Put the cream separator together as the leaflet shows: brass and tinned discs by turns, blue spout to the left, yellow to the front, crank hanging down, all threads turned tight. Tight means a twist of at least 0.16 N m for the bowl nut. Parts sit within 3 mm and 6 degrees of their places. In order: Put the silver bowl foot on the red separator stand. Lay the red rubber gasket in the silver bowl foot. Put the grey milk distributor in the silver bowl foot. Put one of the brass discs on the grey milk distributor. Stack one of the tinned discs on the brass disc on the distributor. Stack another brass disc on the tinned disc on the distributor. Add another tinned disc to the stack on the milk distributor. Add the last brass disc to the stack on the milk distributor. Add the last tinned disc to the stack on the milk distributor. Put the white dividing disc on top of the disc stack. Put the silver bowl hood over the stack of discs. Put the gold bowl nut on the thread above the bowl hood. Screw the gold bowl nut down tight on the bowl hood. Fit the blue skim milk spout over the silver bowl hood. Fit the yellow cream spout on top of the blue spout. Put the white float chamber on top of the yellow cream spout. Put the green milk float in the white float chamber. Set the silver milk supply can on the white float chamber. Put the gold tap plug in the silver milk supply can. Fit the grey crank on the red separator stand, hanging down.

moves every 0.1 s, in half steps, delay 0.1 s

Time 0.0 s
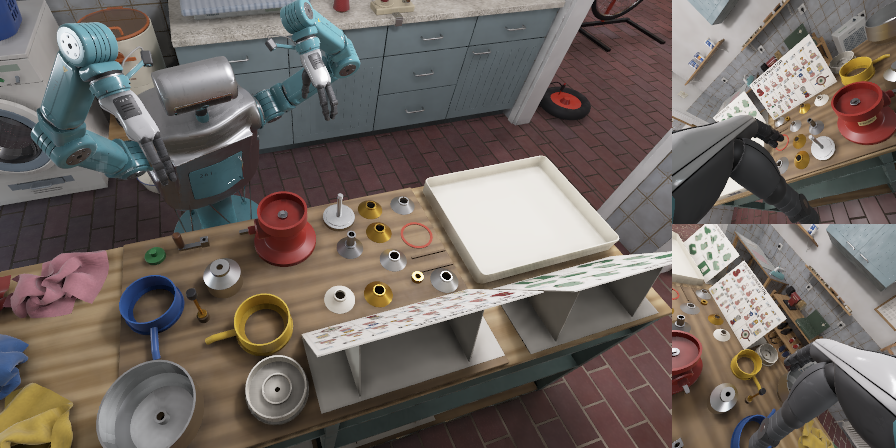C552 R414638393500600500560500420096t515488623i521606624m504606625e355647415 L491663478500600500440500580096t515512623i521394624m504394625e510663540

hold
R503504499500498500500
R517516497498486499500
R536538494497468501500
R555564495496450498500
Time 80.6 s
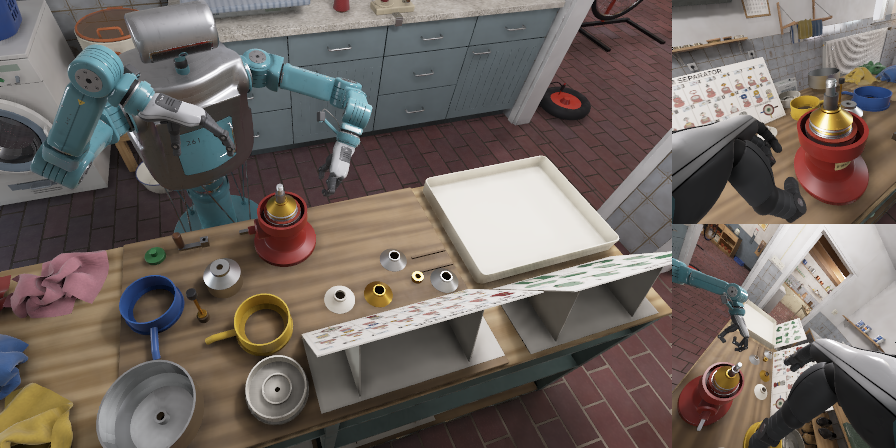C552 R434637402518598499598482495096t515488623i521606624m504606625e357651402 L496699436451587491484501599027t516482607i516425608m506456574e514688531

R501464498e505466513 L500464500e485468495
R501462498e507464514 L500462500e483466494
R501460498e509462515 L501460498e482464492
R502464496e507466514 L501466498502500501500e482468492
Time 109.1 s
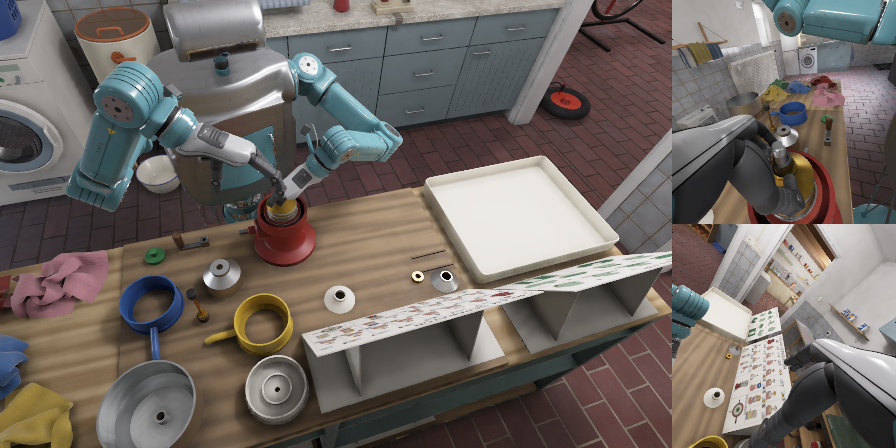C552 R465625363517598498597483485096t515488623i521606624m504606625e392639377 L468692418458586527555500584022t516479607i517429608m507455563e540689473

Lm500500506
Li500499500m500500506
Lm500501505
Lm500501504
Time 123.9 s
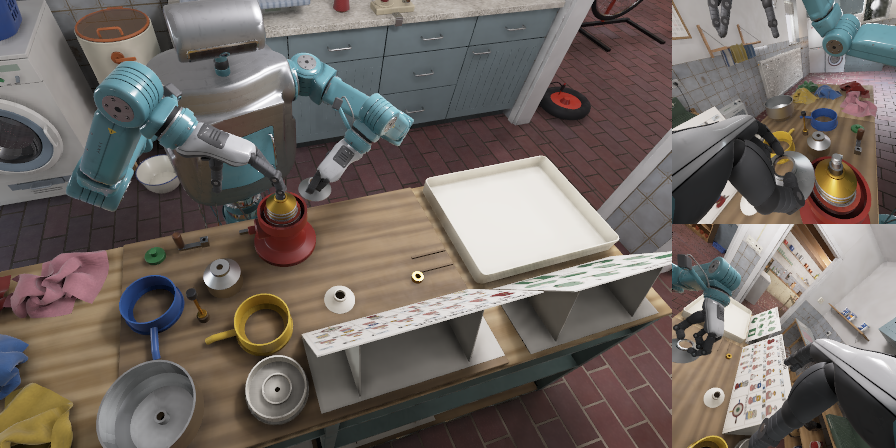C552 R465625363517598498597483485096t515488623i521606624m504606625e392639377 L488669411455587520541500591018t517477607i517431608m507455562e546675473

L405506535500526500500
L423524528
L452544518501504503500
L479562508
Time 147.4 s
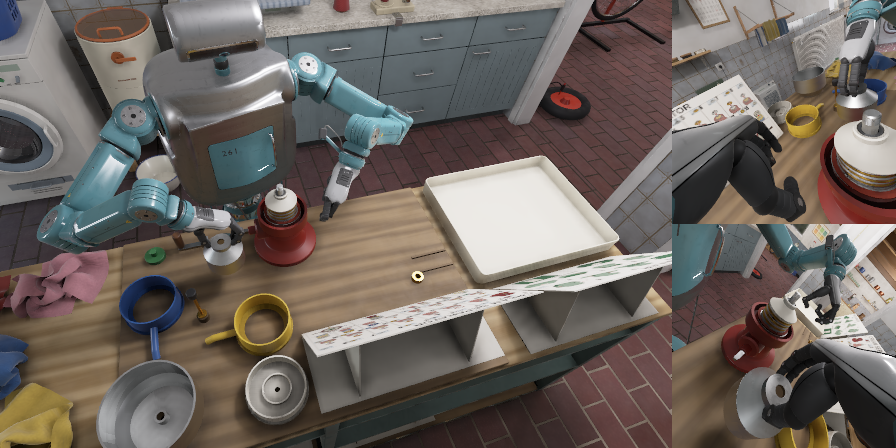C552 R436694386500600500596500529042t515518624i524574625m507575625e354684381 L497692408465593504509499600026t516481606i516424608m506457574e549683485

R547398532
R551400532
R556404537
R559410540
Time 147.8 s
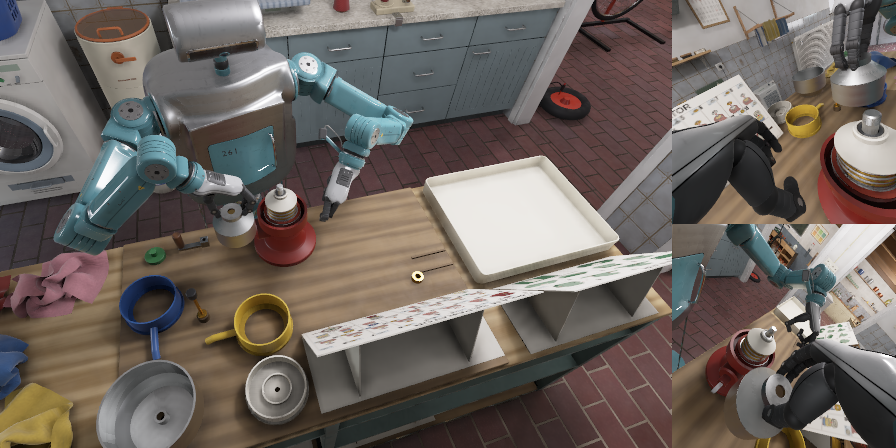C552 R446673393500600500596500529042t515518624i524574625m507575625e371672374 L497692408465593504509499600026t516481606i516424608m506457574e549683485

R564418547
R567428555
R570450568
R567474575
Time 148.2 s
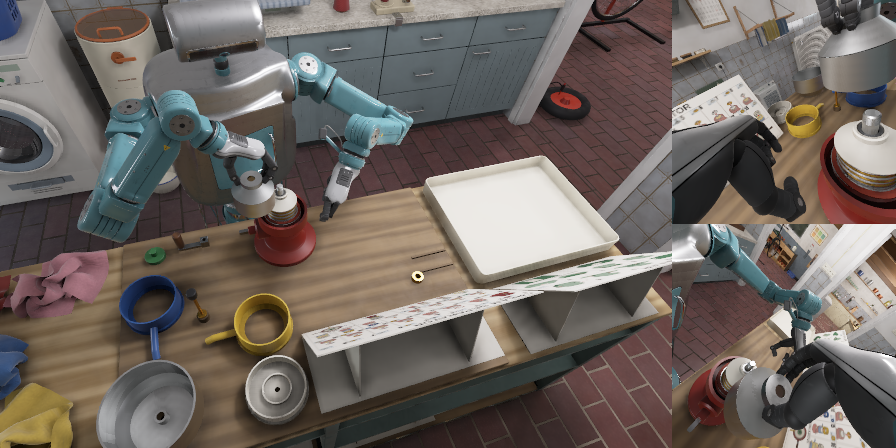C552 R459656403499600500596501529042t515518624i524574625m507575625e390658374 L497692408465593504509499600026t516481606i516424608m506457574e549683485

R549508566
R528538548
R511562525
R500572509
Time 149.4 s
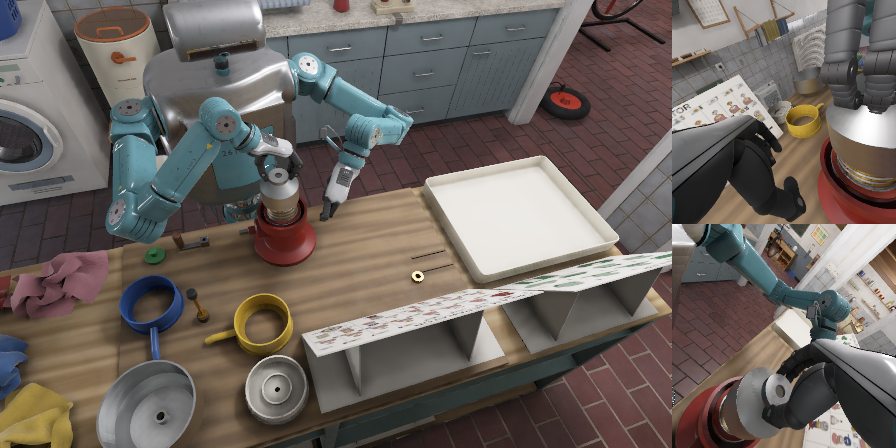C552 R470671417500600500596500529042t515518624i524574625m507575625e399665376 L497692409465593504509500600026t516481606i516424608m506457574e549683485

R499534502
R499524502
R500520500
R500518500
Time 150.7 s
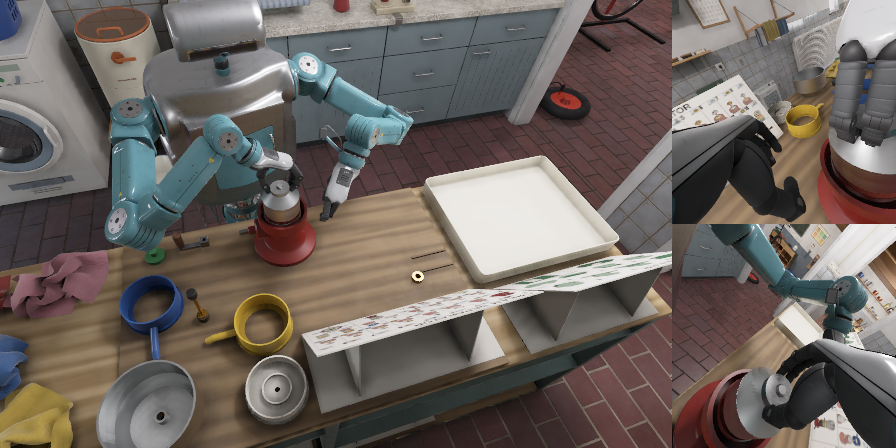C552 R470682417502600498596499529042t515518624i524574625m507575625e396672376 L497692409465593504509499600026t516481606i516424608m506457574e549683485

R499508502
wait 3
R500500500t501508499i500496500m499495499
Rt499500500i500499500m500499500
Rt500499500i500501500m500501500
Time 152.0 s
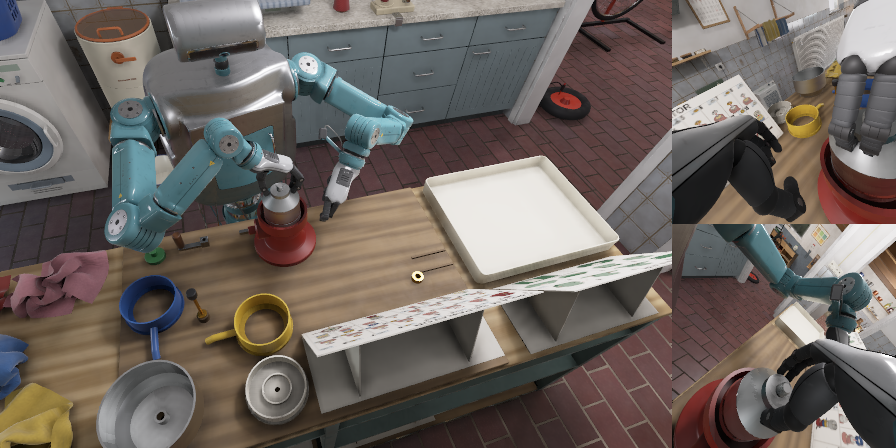C552 R470683418502600498596499529055t515512624i524581626m506581626e395674376 L497692409465593504509499600026t516481606i516424608m506457574e549684485

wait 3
Lt501501501i500499502m500500501
Lt502505508i500493510m499499511
Lt502514516i502482516m499489532
Lt500524515i505475513m499460546
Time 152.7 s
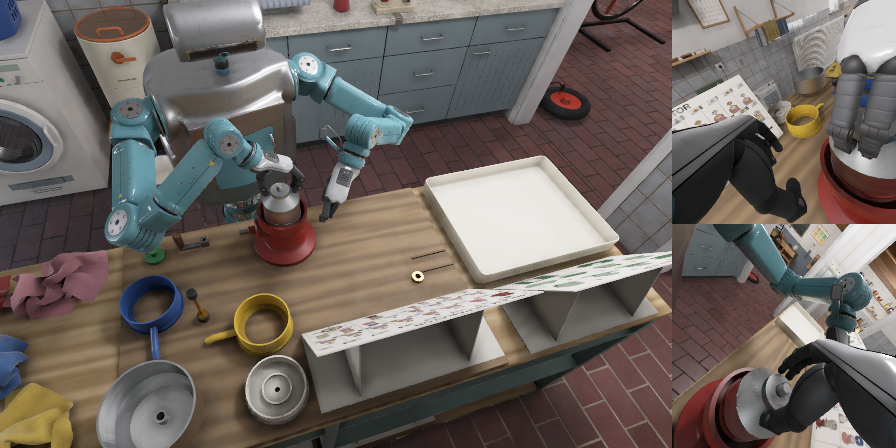C552 R470683418502600498596499529058t515511624i524583625m506584626e395674376 L497692409465593504509499600032t517485612i516419615m505457582e549684485

Lt498524508i507480506m501441537
Lt499516501i503493501m501456517
Lt499506499i503497499m501475501
Lt499503499m501489499
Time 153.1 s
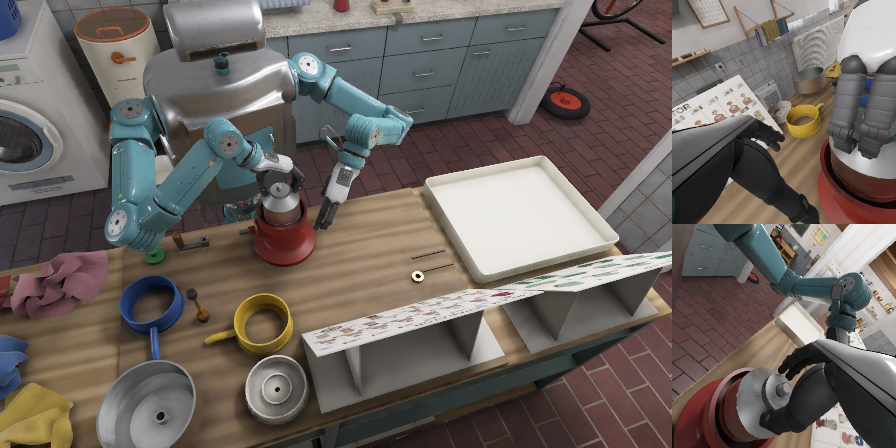C552 R470683417502600498596499529058t515511624i524583625m506584626e395674376 L497692409465593504509499600096t516510623i522397625m506402626e549683485

Li502496499
hold
hold
hold
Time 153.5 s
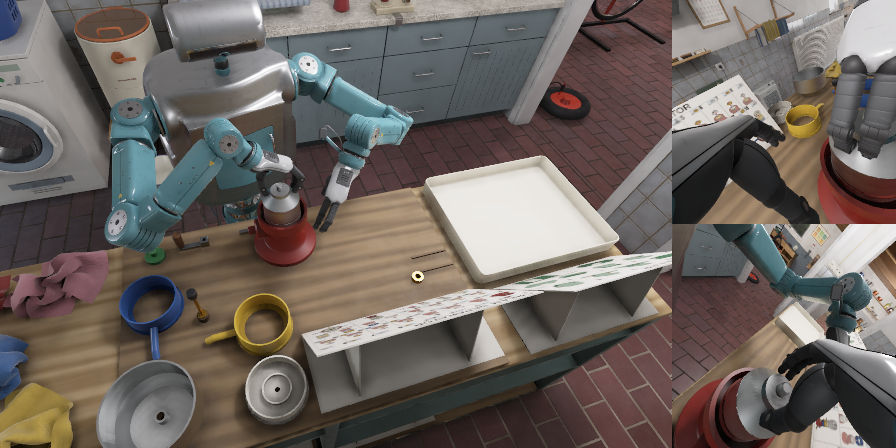C552 R470683418502600498596499529058t515511624i524583625m506584626e395674376 L497692409465593504509499600096t515512623i524395625m507394625e549683485

R500480500
R499458497
R496446489
R489448477
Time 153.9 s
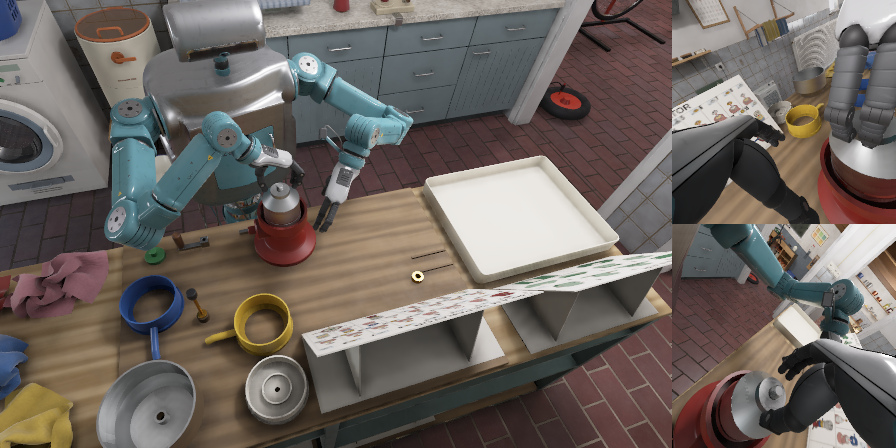C552 R469678417502600498596499529058t515511624i524583625m506584626e396671376 L497692409465593504509499600096t515512623i524395625m507394625e549683485

R474458451501506498500
R460474424502512496500
R449490410503516493500
R445504409503520493500
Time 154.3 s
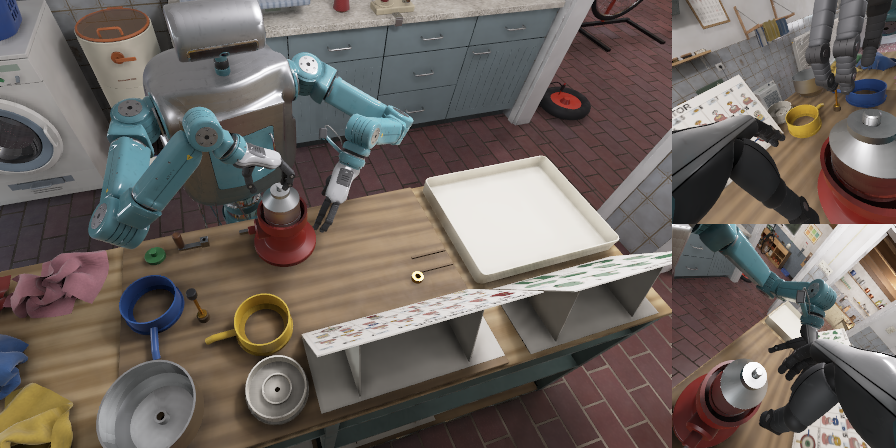C552 R463670405504600499597497524058t515511624i524583625m506584626e390667374 L497692409465593504509500600096t515512623i524395625m507394625e549684485

R443514408502522492500
R443520408502522492500
R443524408502520490500
R444526411502520490500
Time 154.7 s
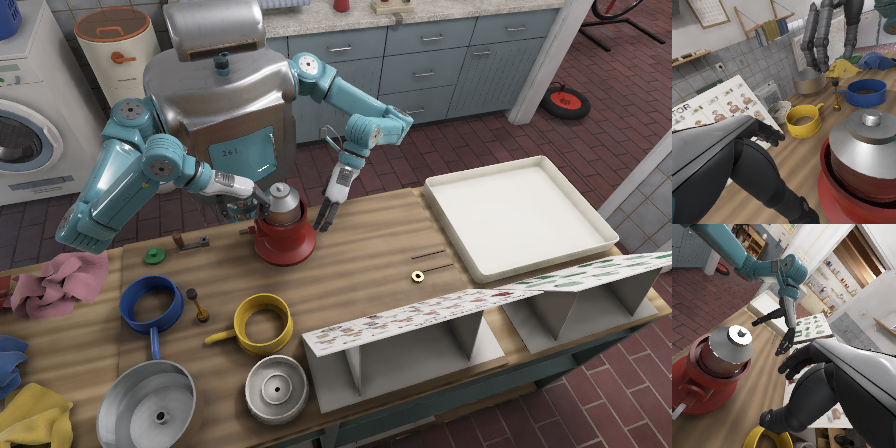C552 R452673386510599500599490509058t515511624i524583625m506584626e371673374 L497692409465593504509500600096t515512623i524395625m507394625e549684485

R448524417502520492500
R456522429501518494500
R466520445500512496500
R478516461499508497500
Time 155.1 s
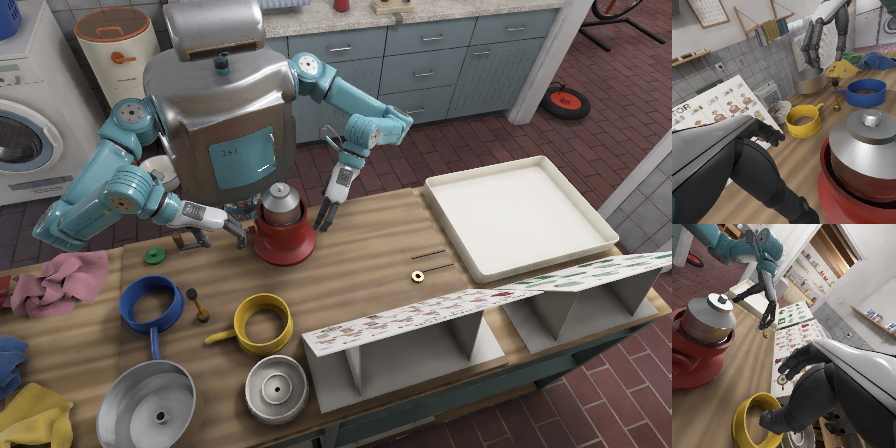C552 R442678370517599500598483495058t515511624i524583625m506584626e355677379 L497692409465593504509500600096t515512623i524395625m507394625e549684485

R489510480
hold
R500500500
hold
hold
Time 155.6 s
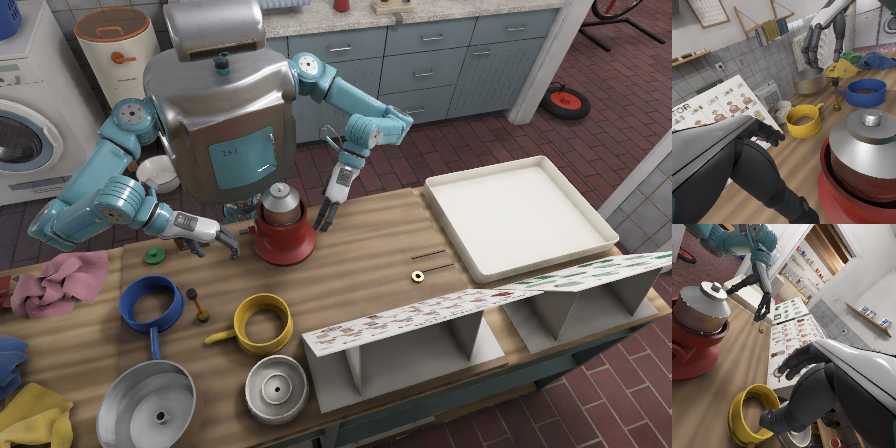C552 R440680366517599499598483493058t515511624i524583625m506584626e352678380 L497692409465593504509499600096t515512623i524395625m507394625e549684485

R500500500
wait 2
Le504490502
Re494494499 Le514468509
Le521448516
Le520438518
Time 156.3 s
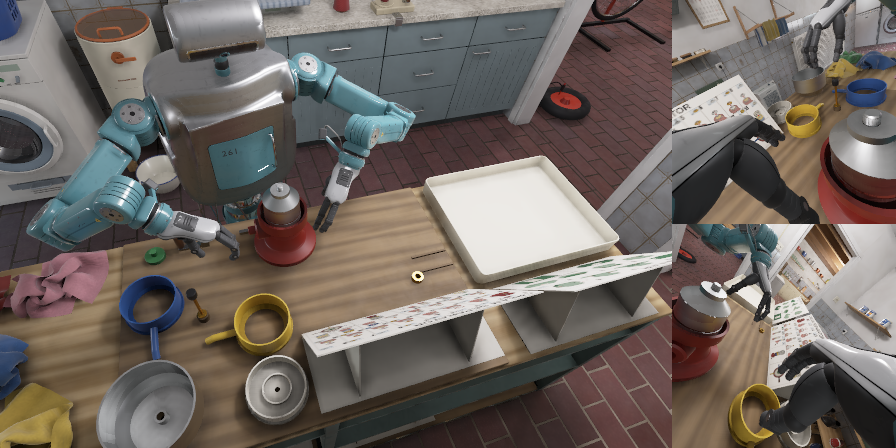C552 R440680366517599499598483493058t515511624i524583625m506584626e351678380 L497692408465594504509499600096t515512623i524395625m507394625e550681486

Le518436519
L500500500e514438517
Le509438513
Le509440515
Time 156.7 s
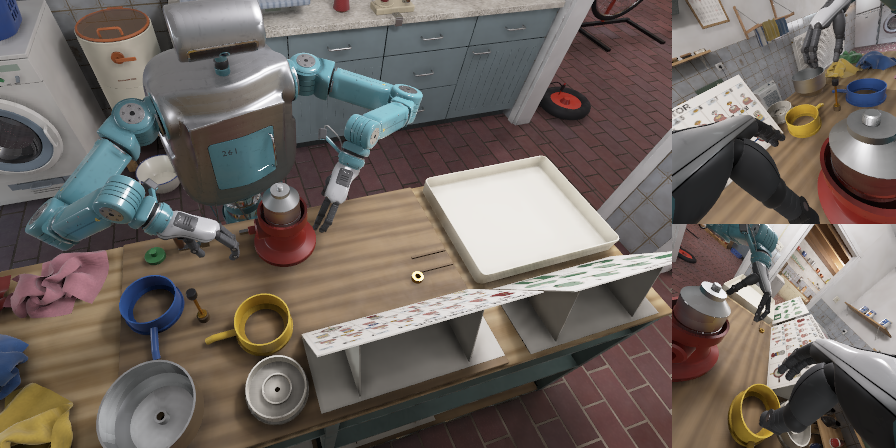C552 R440680366517599499598483493058t515511624i524583625m506584626e351677380 L497692408465594504509499600096t515512623i524395625m507394625e554668490

Le504442511
Le500442509
Le498444508
Le495440506
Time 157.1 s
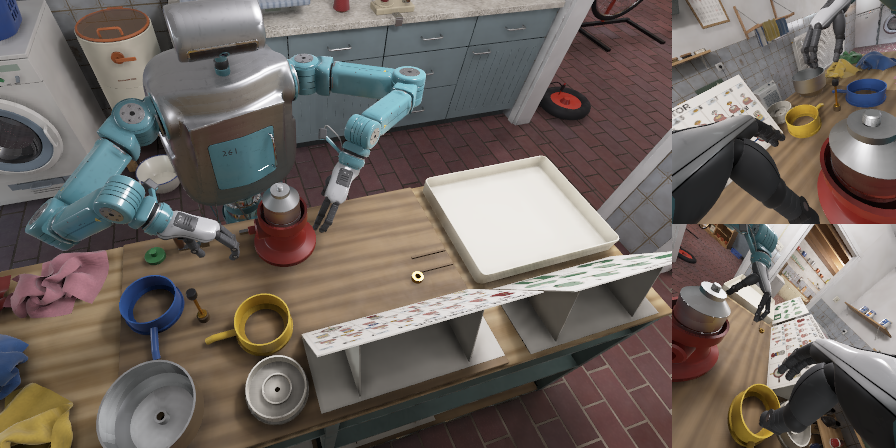C552 R440680366517599499598483493058t515511624i524583625m506584626e351677380 L497692408465594504509499600096t515512623i524395625m507394625e555655492

Le492444503
Le492450503
hold
hold
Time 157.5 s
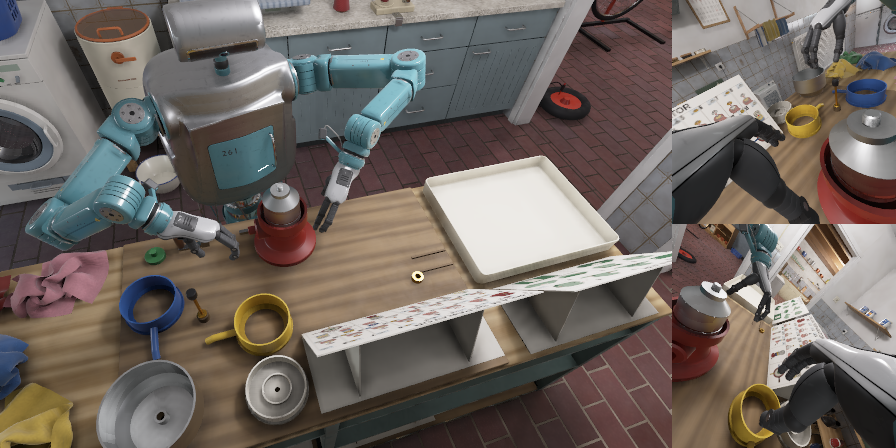C552 R440680366517599499598483493058t515511624i524583625m506584626e351677380 L497692408465593504509500600096t515512623i524395625m507394625e554644493

hold
hold
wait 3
L518490495499494497500t500492502i500503501m500504501
L536482488500488496500t500486502i500509501m500509501
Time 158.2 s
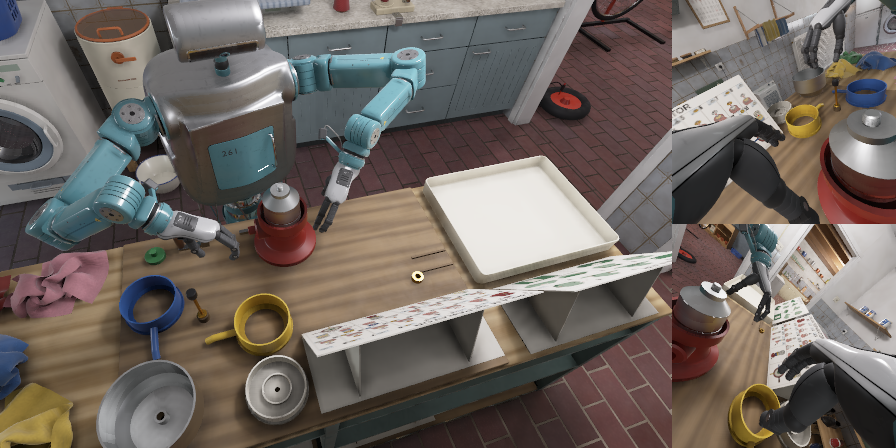C552 R440680366517599499598483493058t515511624i524583625m506584626e351677380 L497692408465593504509500600096t515512623i524395625m507394625e554643493

L562486480500480491500t500484501i500512500m500512500
L581500473501472489500t500488500i500510500m500511500
L591516469501468487500t500490500i500509500m500511500e500496504
L594528468501468487500t500488500i500512500m500512500e499496497
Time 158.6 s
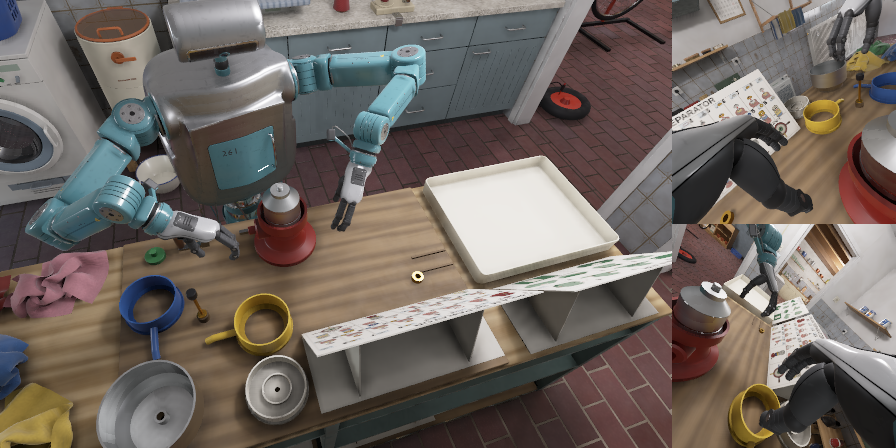C552 R440680366517598499598483493058t515511624i524583625m506584626e351677380 L509690405470595499496499600074t515496625i524408625m507406625e554642495

L591540469502468486500t500488500m500512500
L589548470502466486500t500496500i500510500m500512500
L586554471502466486500t500498500i500505500m500505500
L586558471504466486500t500498500i500505500m500505500
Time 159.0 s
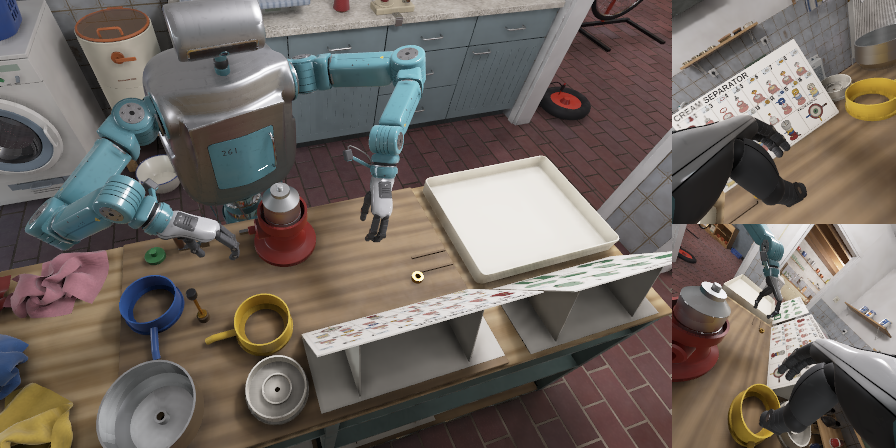C552 R440680366517599499598483493058t515511624i524583625m506584626e351677380 L528698398479598495472499596049t515484625i524420626m507421626e553643493

L582562474504466486500t500497500
L581564473506466487500t500499499m500502499e491518458
L580568475506468487500t500494499i500504499m500504499e487516452
L578568474506468487500t500499500i500501500m500500499e485524451
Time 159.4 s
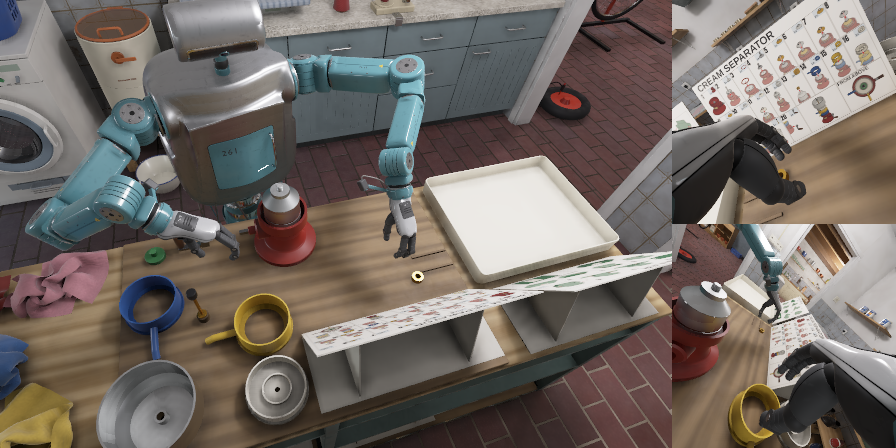C552 R440680366517599499598483493058t515511624i524583625m506584626e351677380 L546711392489599495450499586042t515482624i524425626m507425625e552647487

L570564477508470488500m500499500
L559560481507472490500
L544548485504478491500i500499500
L528536491503486495500
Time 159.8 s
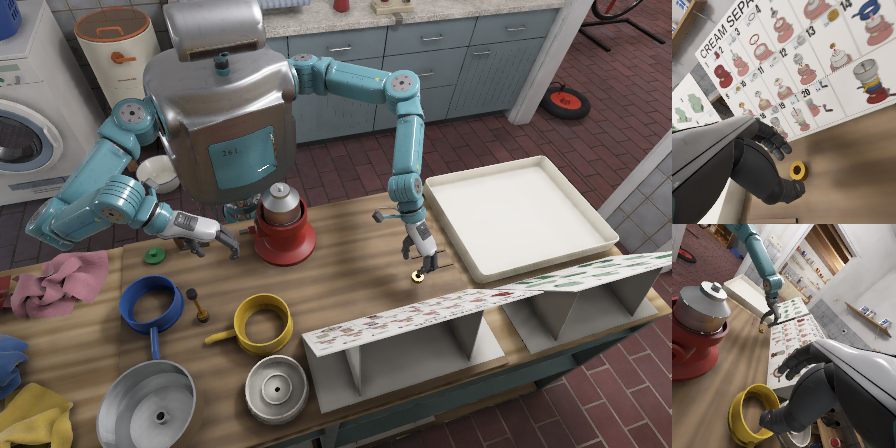C552 R440680366517599499598483493058t515511624i524583625m506584626e351677380 L562724388497600499432499573040t515481624i524426626m507425625e549652477

L513520495502492496500
hold
hold
hold
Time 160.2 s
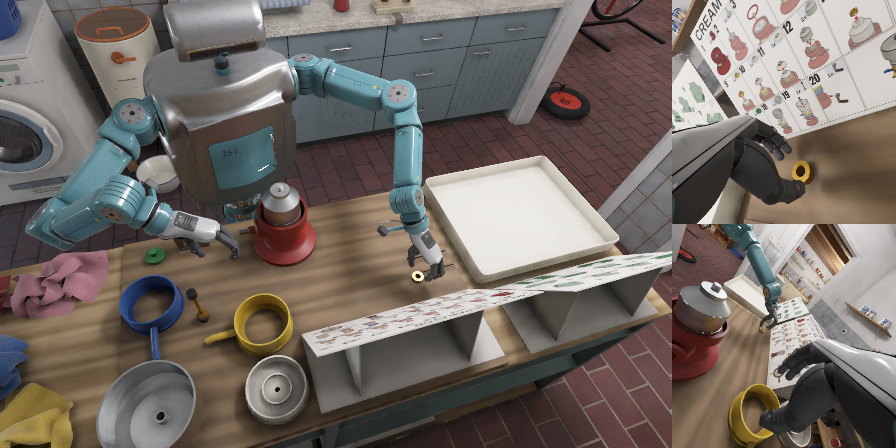C552 R440680366517599499598483493058t515511624i524583625m506584626e351677380 L566729387500600500427500568041t515481624i524425625m507425625e547655473

L500518500
L499536497
L499542497
L499532497
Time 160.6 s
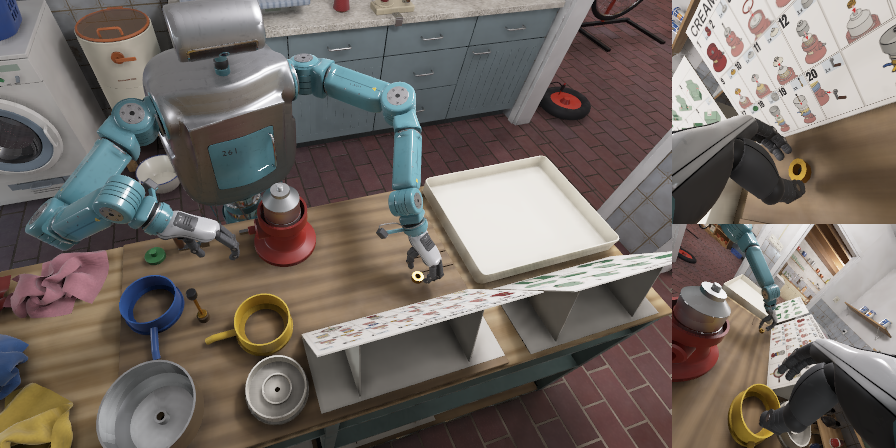C552 R440680366517599499598483493058t515511624i524583625m506584626e351677380 L565732387500600500427500568041t515481624i524425625m507425625e547658472

L500518500
hold
hold
Lt500497500i500503500m500502501
Lt500495500i500505500m500504501
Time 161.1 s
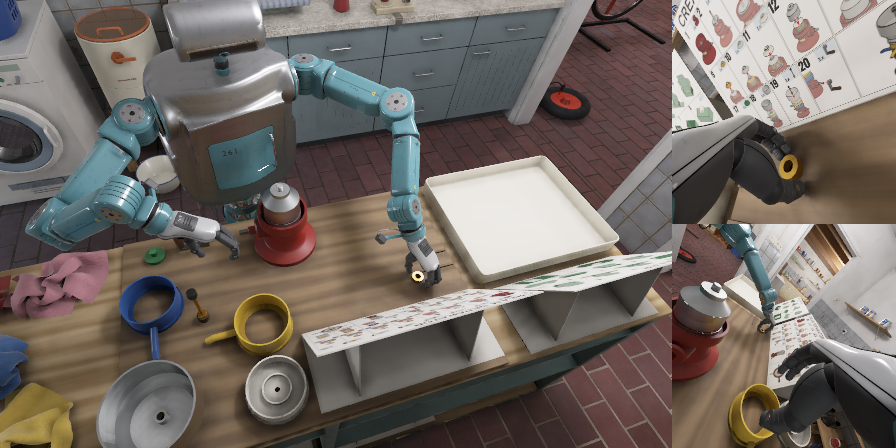C552 R440680366517599499598483493058t515511624i524583625m506584626e351677380 L565737386500600500427500568041t515481624i524425625m507425625e546660471

Lt500495500i500505500m500505500
Lt500495500i500505500m500506500
Lt500496500i500505500m500506500
Lt500496500i500505500m500505500
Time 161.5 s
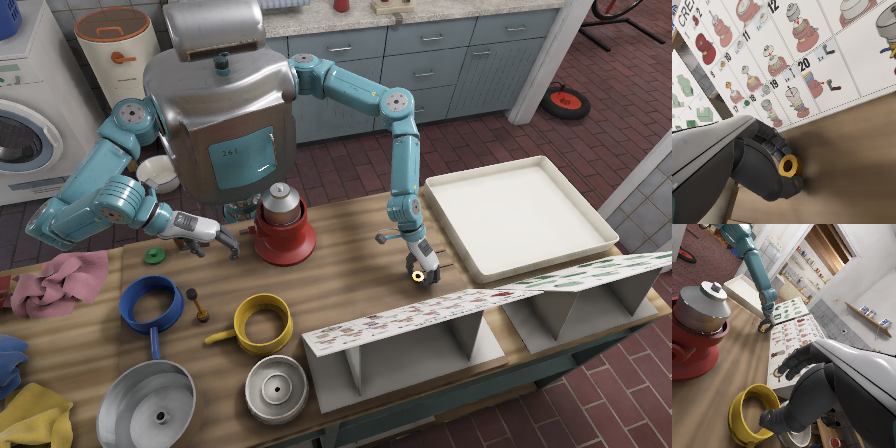C552 R440680366517599499598483493058t515511624i524583625m506584626e351677380 L565737386500600500427500568029t515475625i524431626m507431626e546660471

Lt500498499i500501499m500502499
Lt500491498i500503499m500503498
Lt501485496i499506498m500506497
Lt501484496i499507498m499507497
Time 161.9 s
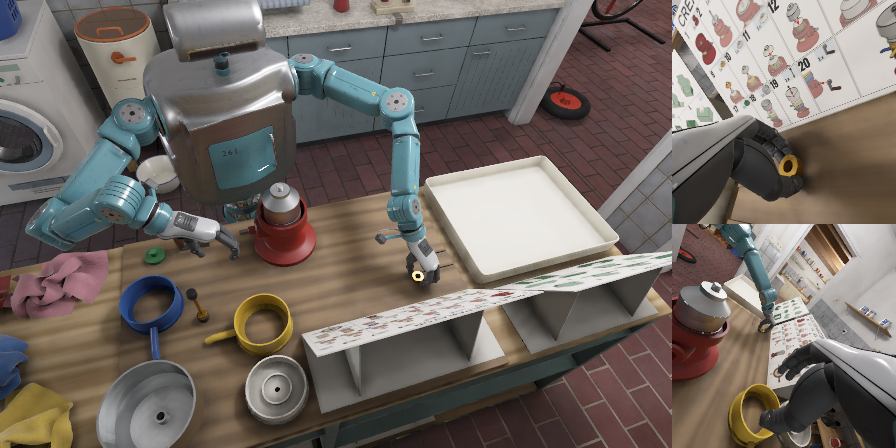C552 R440680366517599499598483493058t515511624i524583625m506584626e351677380 L565737386500600500427500568027t515475624i524433625m507432625e546660471

Li499508498m499508497
hold
hold
L495478502m500507498e502480505
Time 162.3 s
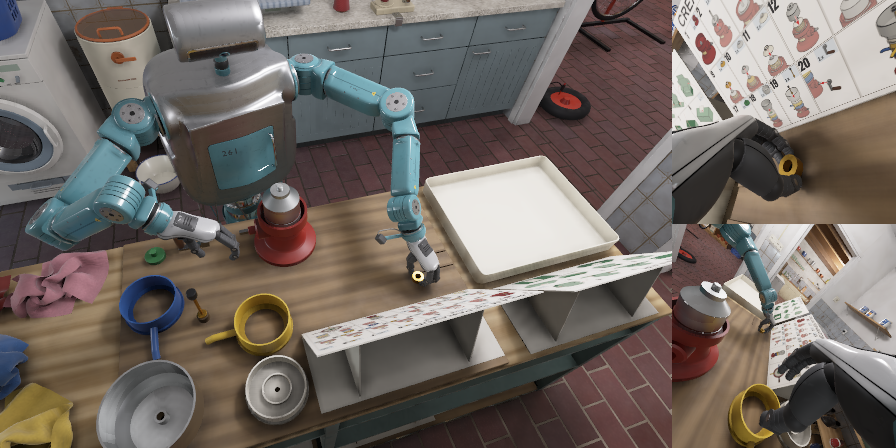C552 R440680366517599499598483493058t515511624i524583625m506584626e351677380 L565737386500600500427500568025t515474624i524433625m506433625e546660471

L485454504e505466509
L464436512e509456519
L441430519e509452524
L427424524500508500500e509450528
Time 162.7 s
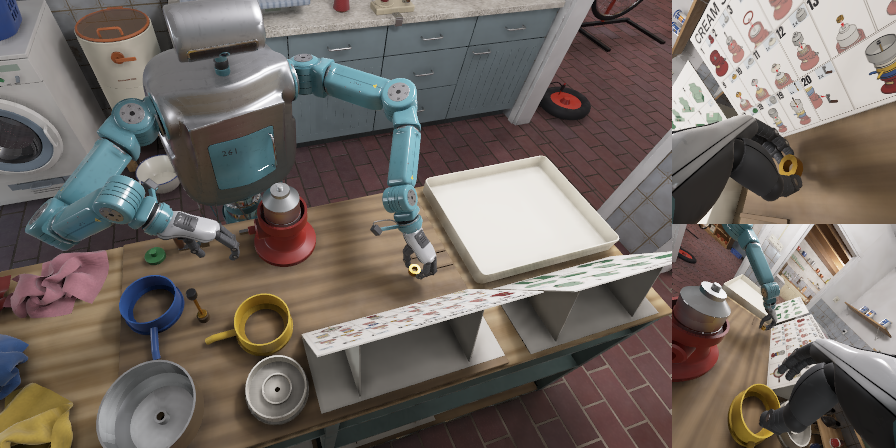C552 R440680366517599499598483493058t515511624i524583625m506584626e351677380 L560727388500600500427500568025t515474624i524434625m506433625e547655473

L419424527502518501500e508452530
L417424528502522501500e505452531
L417426528502524501500e503456528
L415426527502524501500e500456524
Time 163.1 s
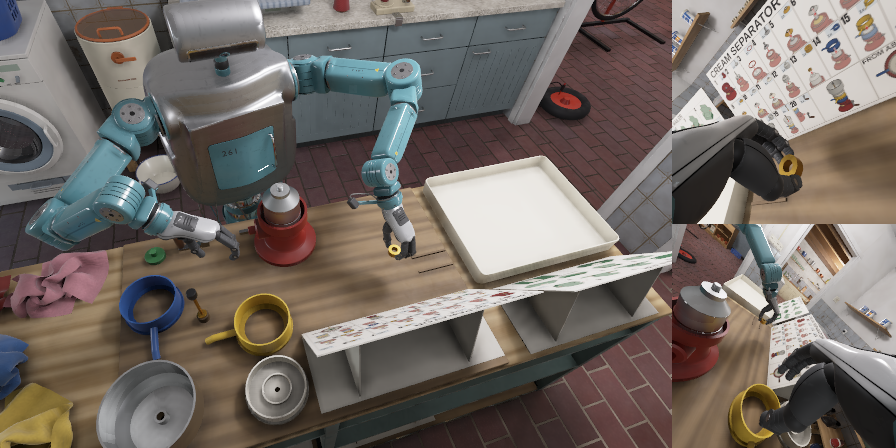C552 R440680366517599499598483493058t515511624i524583625m506584626e351677380 L544711393501600500436501577025t515474624i524434625m506433625e549644480

L412430528502524501500e497462521
L411430527501526503500e494462517
L410434529502526501500e493464515
L410432529502524501500e487456509
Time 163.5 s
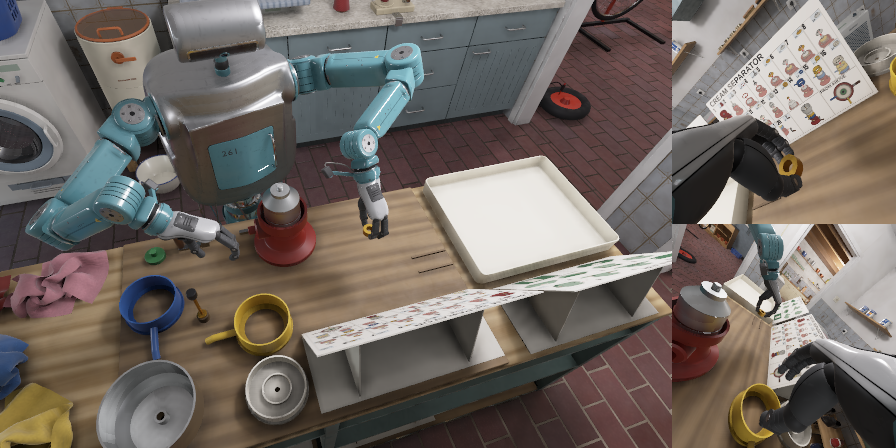C552 R440680366517599499598483493058t515511624i524583625m506584626e351677380 L525697399500600500451500587025t515474624i524434625m506433625e549636484

L409436531502524501500
L407438530500526500500
L405442529500526500500
L403446530502524501500
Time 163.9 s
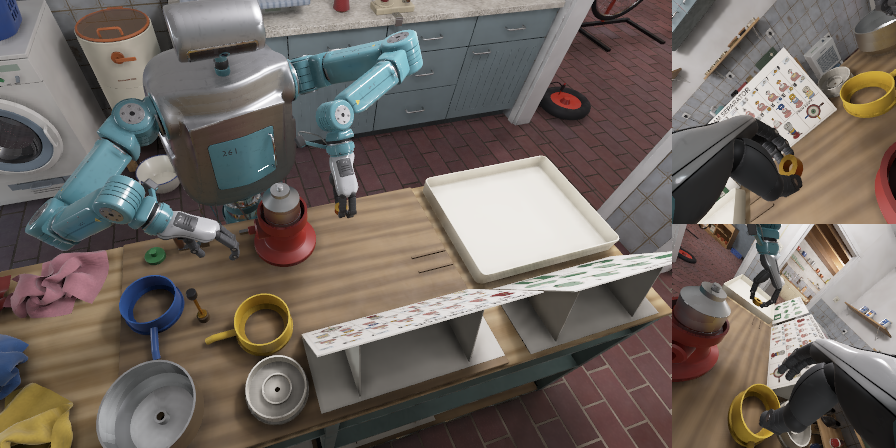C552 R440680366517599499598483493058t515511624i524583625m506584626e351677380 L506684406501600499467501594025t515474624i524434625m506433625e546628485

L402450532502524501500e472460489
L399456533501524503500e468460488
L399462533501522503500e464462481
L404474531500514500500e459462474
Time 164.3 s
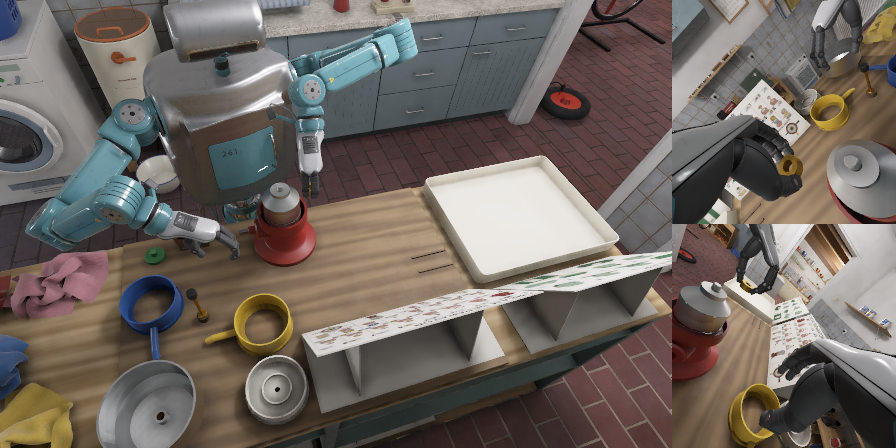C552 R440680366517599499598483493058t515511624i524583625m506584626e351677380 L488675411500600500481500598025t515474624i524434625m506433625e540620483

L415488527500506500500e456466471
L441508517e468480474
L470520508
L489518504
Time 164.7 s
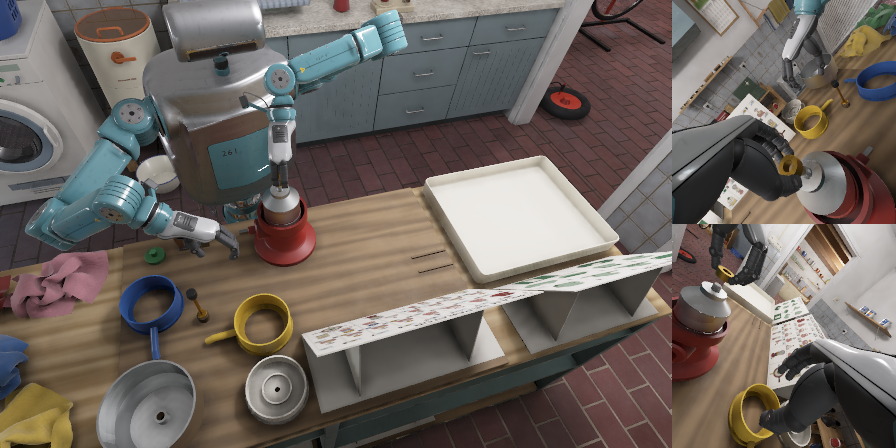C552 R440680366517599499598483493058t515511624i524583625m506584626e351677380 L470673417500600500488500599025t515474624i524434625m506433625e531613477

hold
hold
hold
L501508498t502484496i498508498m501506498
L501516498
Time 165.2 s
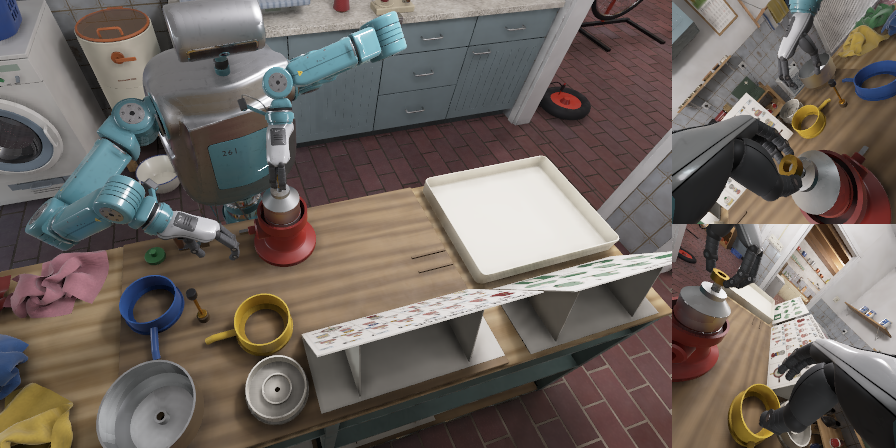C552 R440680366517599499598483493058t515511624i524583625m506584626e351677380 L469675417500600500488500599025t515474624i524434625m506433625e531613476

L501520498
L500518500
L500512500
hold
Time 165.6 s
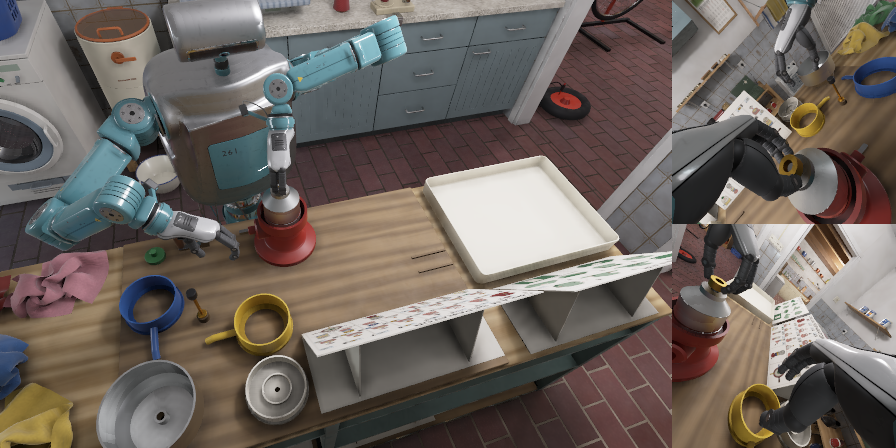C552 R440680366517599499598483493058t515511624i524583625m506584626e351677380 L470678417500600500488500599025t515474624i524433625m507433625e531615475

hold
L500500500500542500500t502485496i499507498
L500500500502582501500t502487496m500506498
L502502501500600500500t502488497i499506499m500505499e561566526
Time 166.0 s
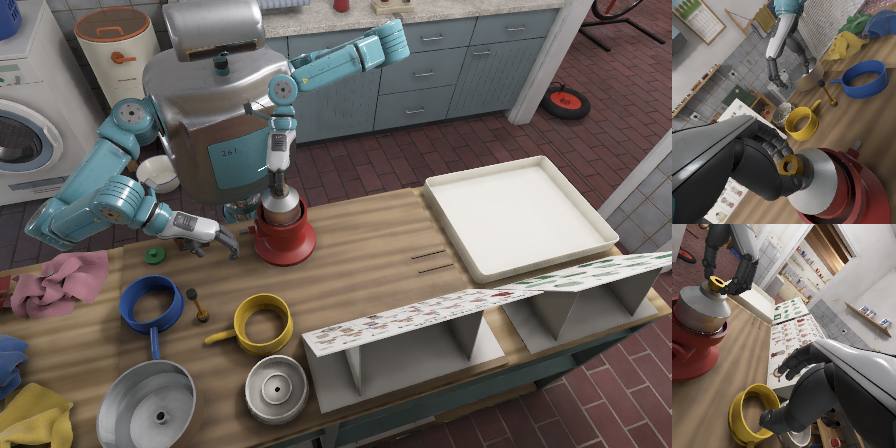C552 R439680366517598499598483493058t515511624i524583625m506584626e351677380 L469678417500600500507500600025t516474624i524433625m507433625e534617475

L500502500500600500500
L498500499500602500500t501489498e539592487
L503502499500602500500
L503502499500604500500t500489497m500504498
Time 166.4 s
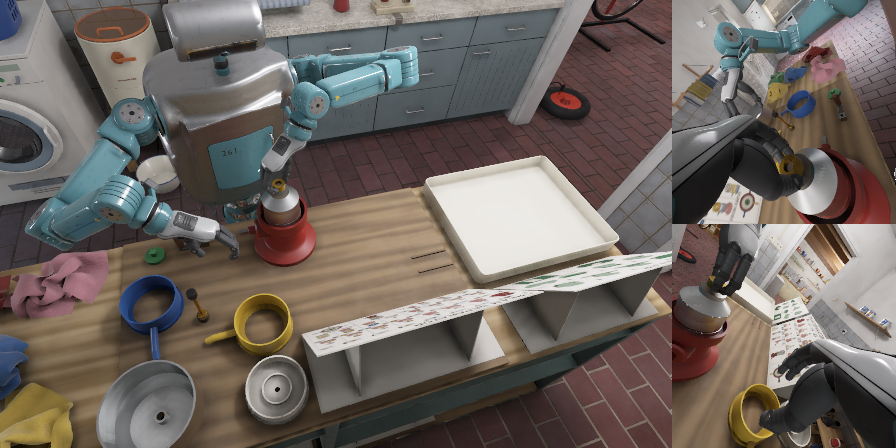C552 R440680366517598499598483493058t515511624i524583625m506584626e351677380 L469678417500600500571500570026t517474624i524433625m507433625e544633477

L499502502500604500500
L499502502500604500500
L500502500500600500500m500504499e458530434
L498500499500568500500t500490498
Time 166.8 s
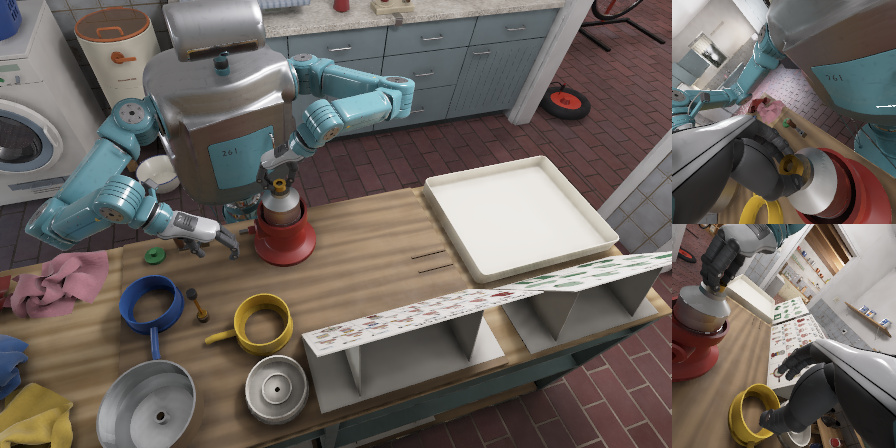C552 R440680366517599499598483493058t515511624i524583625m506584626e351677380 L470679417500600500600500504026t516474624i524433625m507433625e542647467

hold
hold
hold
hold
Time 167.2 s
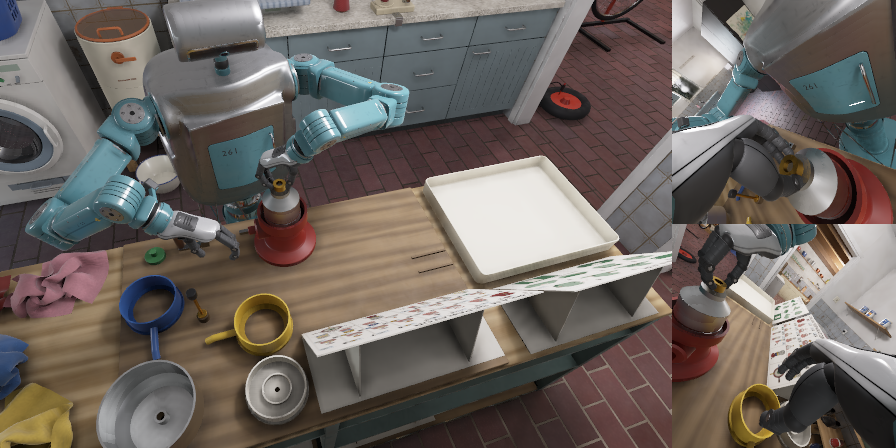C552 R440680366517599499598483493058t515511624i524583625m506584626e351677380 L469678417499600500599501483026t516474624i524433625m507433625e538649461

L500502500500502500500t500494499i499503499m500502499
Lt500499500i500501500m500501500
Lt500501500i500499500m500499500
Lt500501500i500498500m500498500
Lt500501500i500498500m500498500
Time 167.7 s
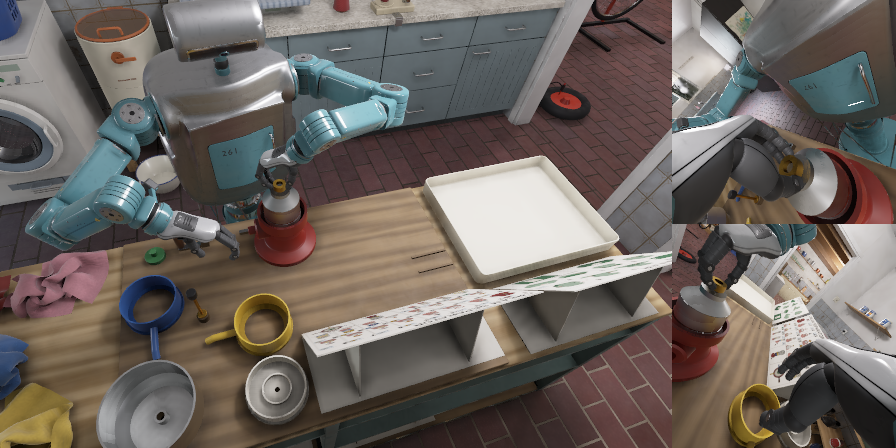C552 R440680366517599499598483493058t515511624i524583625m506584626e351677380 L469679417499600500598501482028t516476625i524433626m507433625e538649461

hold
L500500500501478498500t500503500i500496500m500497500
L500500500501434498500m500497500
L502500501498402499500i500497500m500497500e543464568
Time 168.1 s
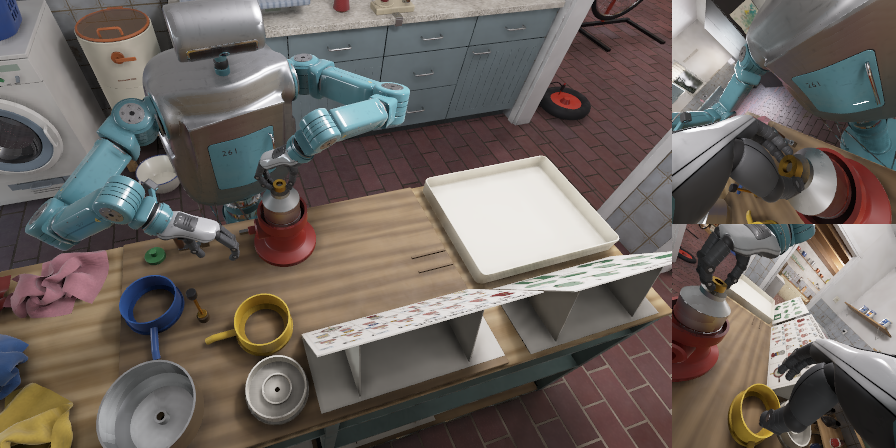C552 R440680366517599499598483493058t515511624i524583625m506584626e351677380 L469679417501600501600499494034t516478625i524429626m507430625e538648462

L502498501497392501500
L499498502499392502500e516426565
L497498501499398502500t499500500
L500498500499402502500
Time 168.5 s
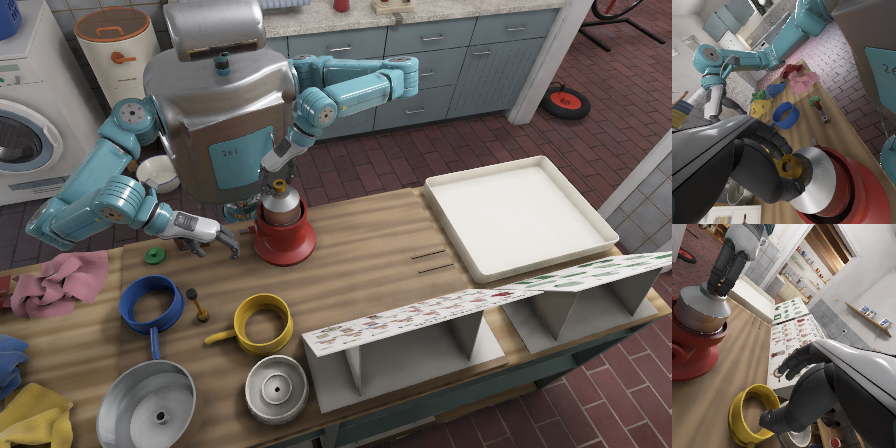C552 R440680366517599499598483493058t515511624i524583625m506584626e351677380 L470679417501600501576499565037t516479625i524427626m507427625e545638475

L500498500499402502500
L497500501500400500500e451422493
L498500499500396500500
L498498499500390500500e415424465
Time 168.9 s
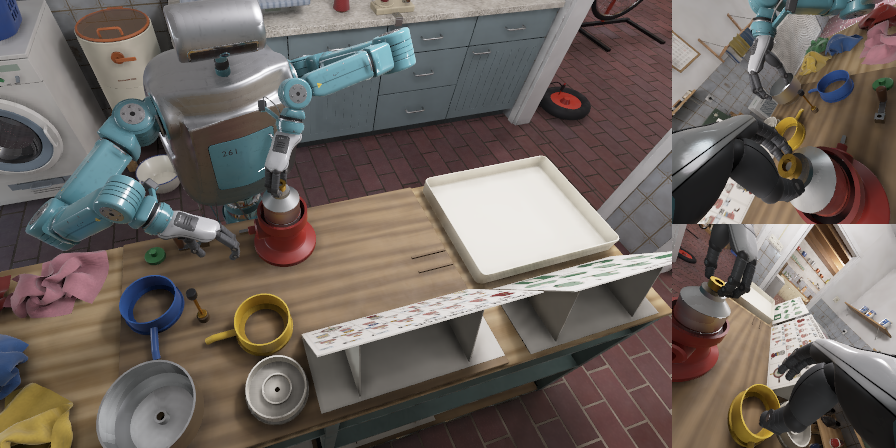C552 R440680366517599499598483493058t515511624i524583625m506584626e351677380 L470679417500600501525499597037t515480625i524427626m507427625e539622478

L500500500500386500500
L500500500498384499500e391442454
L498500499498384499500
L498500499500384500500t500499500i500501500m500501500
